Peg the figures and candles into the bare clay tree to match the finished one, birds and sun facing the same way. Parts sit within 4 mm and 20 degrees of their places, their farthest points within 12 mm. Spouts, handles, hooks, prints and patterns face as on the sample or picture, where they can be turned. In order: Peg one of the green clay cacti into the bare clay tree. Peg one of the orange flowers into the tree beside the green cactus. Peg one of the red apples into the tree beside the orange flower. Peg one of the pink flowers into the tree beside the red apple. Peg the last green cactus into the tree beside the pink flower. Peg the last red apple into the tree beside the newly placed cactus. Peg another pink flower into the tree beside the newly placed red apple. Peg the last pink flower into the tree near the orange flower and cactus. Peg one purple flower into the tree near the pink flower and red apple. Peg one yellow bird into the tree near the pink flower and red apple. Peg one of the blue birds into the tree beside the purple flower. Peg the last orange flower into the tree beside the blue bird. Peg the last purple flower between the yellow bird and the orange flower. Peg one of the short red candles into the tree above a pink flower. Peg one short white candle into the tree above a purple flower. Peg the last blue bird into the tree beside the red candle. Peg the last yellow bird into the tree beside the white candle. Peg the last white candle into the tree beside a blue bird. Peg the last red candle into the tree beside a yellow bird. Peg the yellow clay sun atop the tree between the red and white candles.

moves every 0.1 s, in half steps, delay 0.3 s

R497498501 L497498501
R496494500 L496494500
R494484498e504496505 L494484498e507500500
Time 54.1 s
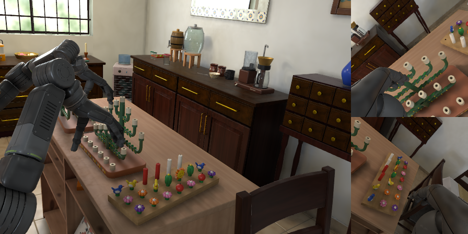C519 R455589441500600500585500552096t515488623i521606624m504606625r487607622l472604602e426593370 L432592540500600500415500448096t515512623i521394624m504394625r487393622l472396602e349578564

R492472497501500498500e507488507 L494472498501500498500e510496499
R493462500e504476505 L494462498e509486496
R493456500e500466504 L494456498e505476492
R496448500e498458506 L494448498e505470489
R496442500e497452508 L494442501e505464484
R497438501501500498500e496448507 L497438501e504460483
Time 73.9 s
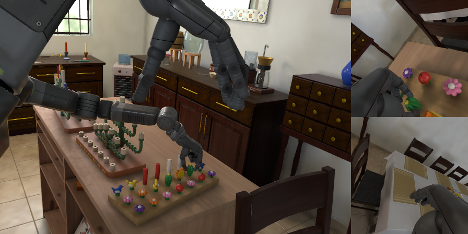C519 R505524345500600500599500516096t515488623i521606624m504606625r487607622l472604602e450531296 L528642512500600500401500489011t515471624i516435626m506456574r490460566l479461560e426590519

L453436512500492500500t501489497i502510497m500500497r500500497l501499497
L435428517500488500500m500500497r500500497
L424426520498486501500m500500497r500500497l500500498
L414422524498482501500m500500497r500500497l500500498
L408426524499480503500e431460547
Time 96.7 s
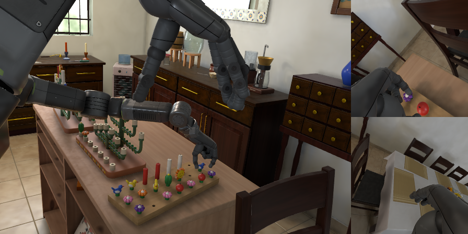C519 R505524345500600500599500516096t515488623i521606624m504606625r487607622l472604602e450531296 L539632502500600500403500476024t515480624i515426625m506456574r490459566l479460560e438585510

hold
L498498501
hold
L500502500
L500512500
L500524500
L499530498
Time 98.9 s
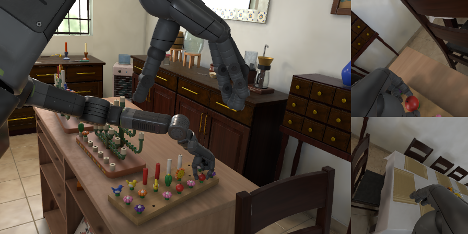C519 R505524345500600500599500516096t515488623i521606624m504606625r487607622l472604602e450531296 L539645502500600500403500476014t515474625i515434626m506456574r490459566l479460560e437590507

L474428511m500500497r500500497l501499498e485472535
L457420521i502511497m500500497l501499498
L437420530500498500500m500500497r500500497l501499498
L420426537498496501500m500500497r500500497l500500498
L408434540498494501500
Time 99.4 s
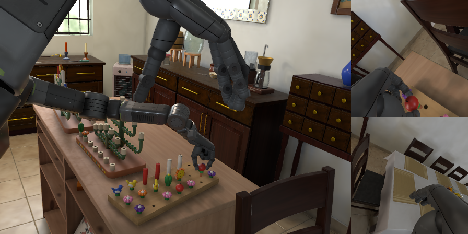C519 R505524345500600500599500516096t515488623i521606624m504606625r487607622l472604602e450531296 L537633503500600500403500476012t515472624i515434625m506456570r490459562l479460556e435586512

L403440542498492501500m500500497r499499497l500500498
L399448539499492503500
L397450540499490503500
L395456539498490501500m500499498r500499499l500499499
L393460540498488501500e405458548
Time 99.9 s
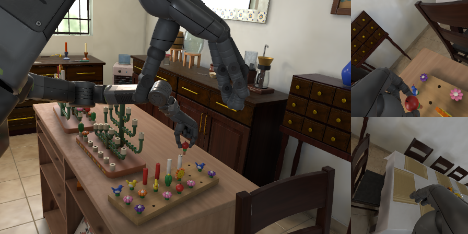C519 R505524345500600500599500516096t515488623i521606624m504606625r487607622l472604602e450531296 L519616511501600500404501472012t515472624i516434625m506456566r490459558l479460553e420581528

L389466541498488501500
L390470543498488501500
L390476543498488501500
L390482543501488502500
L389486546501488502500
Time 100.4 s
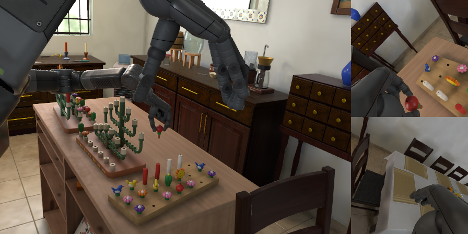C519 R505524345499600500599501516096t515488623i521606624m504606625r487607622l472604602e450531296 L493605521501600499407500464013t515472624i516434625m506455563r490458556l478458552e397572540

L392490547500488500500
L391496551498488501500
L394504552498488501500
L398512557501488502500e403418461
L404520559501490502500e416434458
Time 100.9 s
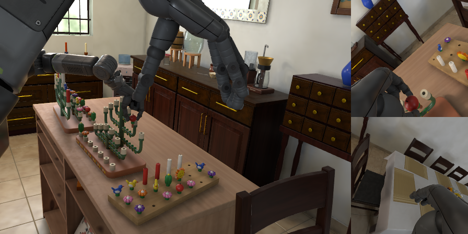C519 R505524345500600500599500516096t515488623i521606624m504606625r487607622l472604602e450531296 L466602532501600500411501454013t515472624i516434625m506455563r490458556l478458552e368555543

L406530560501492502500
L410540563501492502500
L415548561500492500500
L421558558500494500500
L431568552
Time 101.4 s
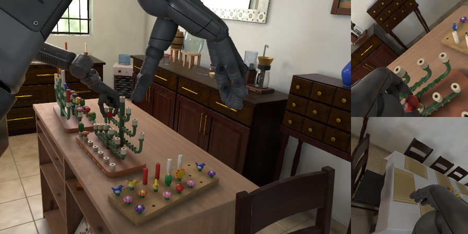C519 R505524345500600500599500516096t515488623i521606624m504606625r487607622l472604602e450531296 L441606546500600500416500447013t515472624i516434625m506455563r490458556l478458552e345535534

L443574544
L461574530
L477566518
L492550506
L498532501
